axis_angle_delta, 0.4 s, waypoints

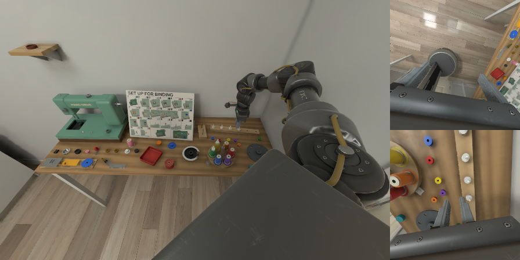R 445 -660 106, 0 1 -100, 73 -68 -1, 22. L 380 280 482, 0 0 -100, 78 -62 0, 110. Base. Camera 112 -51 747, 53 -43 -73, -63 -78 0

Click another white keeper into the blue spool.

right position: 0.6 -4.8 -3.4; rotation: -0.12 -0.15 0.98 3.1
left position: 0.0 0.0 0.0
base: 0.0 0.0 0.0
